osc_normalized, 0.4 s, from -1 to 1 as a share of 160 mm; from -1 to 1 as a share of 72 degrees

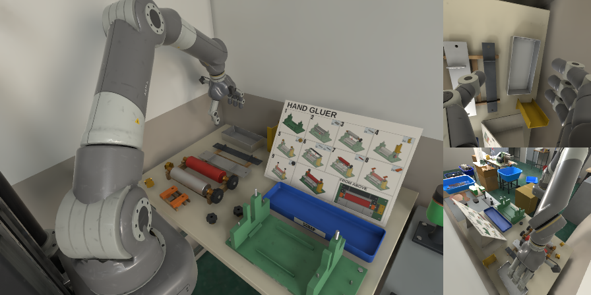R 694 390 1034, 27 15 -95, 96 7 28, 106, tips 0 -65 177, 30 64 178, 0 64 178, -30 64 178. Base. Camera 21 -365 1518, 53 64 -55, 72 -68 -10

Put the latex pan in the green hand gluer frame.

[0.306, -0.092, -0.372, -0.073, 0.079, -0.058, -0.45, 0.000, -0.024, 0.000, 0.000, 0.014, 0.000, 0.000, 0.014, 0.000, 0.000, 0.013, 0.000, 0.000, 0.000, 0.000]
